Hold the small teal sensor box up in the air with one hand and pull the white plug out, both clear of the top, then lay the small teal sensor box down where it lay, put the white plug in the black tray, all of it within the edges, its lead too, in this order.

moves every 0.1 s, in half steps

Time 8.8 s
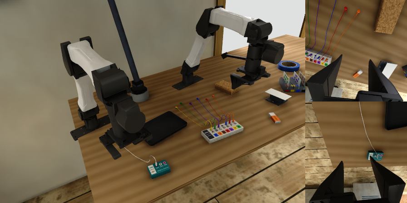C532 R462621373499600503582500557075 L583622459498600502582500558075

L500500500500500500460
R500500500501498498500 L497500497498502499460
R503502499499494497500 L491498490496506500460
R505506498497486492500 L480494479491512501473
R507508494496478488500 L466488465487520501500
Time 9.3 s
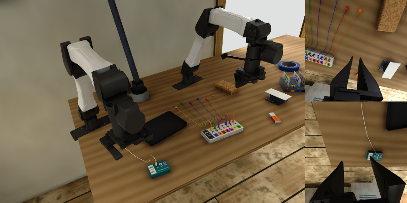C532 R463623373501600502578498562075 L581622456498600498584503554019

R515508495494470483500 L454484454482526502500
R518510492493464480500 L447484449478532502500
R518512492493462478500 L442484445475534503500
R518512492493462478500 L442482445475534503500
R519512495493462478500 L441482443475534503500
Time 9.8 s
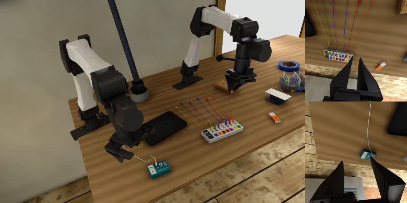C532 R467626371517599500557490582075 L569619444493598482595512529019

R519512496493462478500 L441482443476534501500
R517512496493462478500 L438482439473536502500
R516512493493462480500 L437482441473536502500
R514512492491462479500 L438480439473536502500
R514512492492462477500 L438478439474534501500
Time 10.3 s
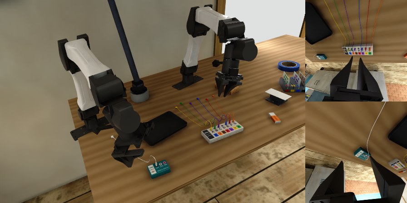C532 R471629370533594502527488596075 L554616431484593467599517499019

R513512494493462478500 L439476437473534502500
R515510495493462478500 L439480436473534502500
R517510496493462478500 L439484437475536503500
R515512495493462478500 L439488442478536502500
R516514493492462477500 L436486443478536502500
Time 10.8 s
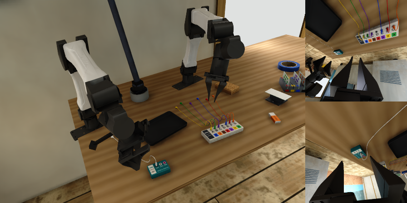C532 R474632369547588510495492600075 L541612417471585455594516469019

R515516495493462478500 L432484443475536503500
R516518498495462481500 L431482441475536503500
R514518497495466481500 L434482442475534503500
R510516497495472485500 L436482443475534503500
R505512498498480489500 L436484445475534503500
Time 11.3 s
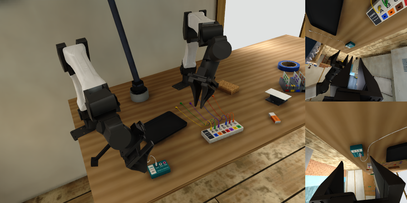C532 R477635367555581519468500595075 L525607404456574449581509442019

R504508500 L439484446478534502500
L446488451478532502500
R501502498501498498500 L457490462482526502500
L467494474489518502500
L479494483493510502500
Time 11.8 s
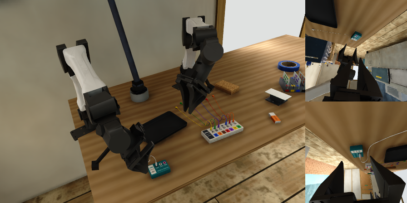C532 R478635368556580521465500594075 L515604395445566449568501426019

R500500500500500500500
hold
L497502497
hold
R500502500500500500487
R503506499
R504514500502502501500
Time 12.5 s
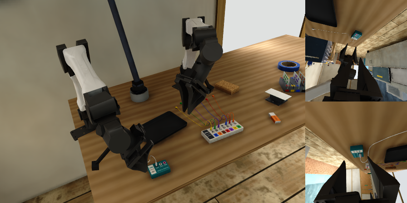C532 R478636368556580521465501594062 L515604394444566449567500426019

R511530504506502502500
R522548511509502505500
R525556514510502506500
R525554514509502505500
R518544509
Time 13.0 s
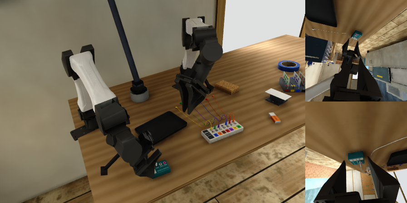C532 R483645370554580525466494594062 L515604394444566449567500426019

R513534505
R507522503
hold
R501508503501500503500
R499508504501500503460
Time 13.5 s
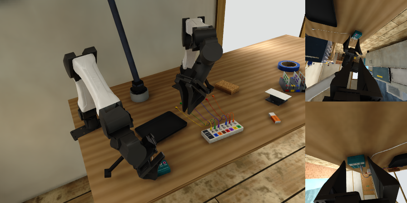C532 R484648370554580525466494594061 L515604394444566449567500426019

R499506502501500503460
R499506502501500503460
R499506502502500501490
R499506502502500501490
R501506503501500503490
hold
R500498500
R502488501
R507464505503498497500 L491502496497504501500
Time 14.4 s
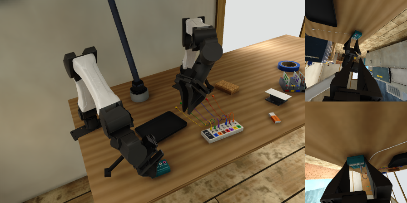C532 R484647370554580525466493594044 L515604394444566449567500426019

R516436508504496489500 L482500491497504503500
R528410517508490480500 L467500481491504507500
R540396524509486471500 L451502472486504514500
R545396528510484468500 L438502465483506517500
R539400526510486468500 L434494466482506519500
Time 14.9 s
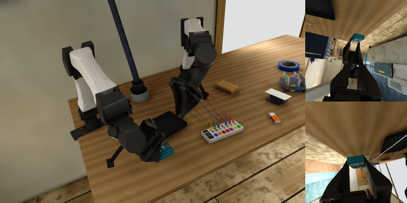C532 R490631374562570535458491590044 L507605389438557446565499424019

R530418522508488473500 L443486469481506516500
R523440518506492479500 L459488478487504512500
R515460510 L478494489493502506500
R510470506499498491500 L487496495497502503500
R507478503498498493500 L492500499
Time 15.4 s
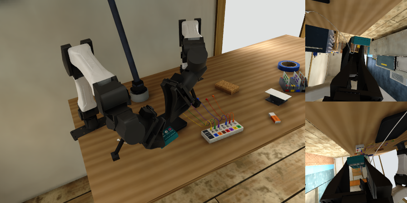C532 R494620378568560542453492588044 L499602384433546442564496423019

R507484503
hold
hold
hold
hold
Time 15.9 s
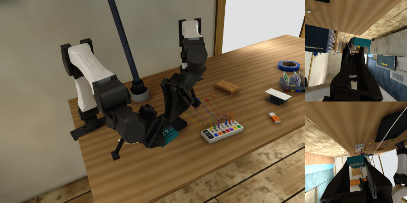C532 R494620378568560542452492588044 L499602384433546442564496423019

L492510499501500503500
L486520497500500504500
L478534491502498507500
L472540489503496510500
L471534487
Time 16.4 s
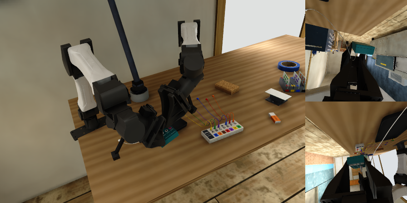C532 R494620378568560542452492588044 L495607383432543441565500424019

L472530485500498504500
L476524484
L481522488
L486518492
L488514498
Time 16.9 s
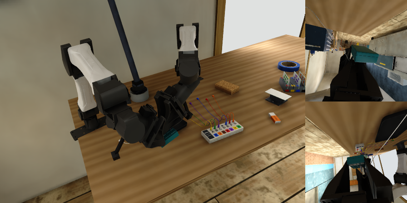C532 R494620378568560542452492588044 L492610380432542440566500425019

hold
hold
hold
hold
L491510501504500501481
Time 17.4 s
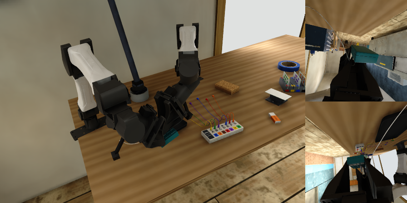C532 R494620378568560542452492588044 L492610380432542440566500425019

hold
hold
hold
hold
hold
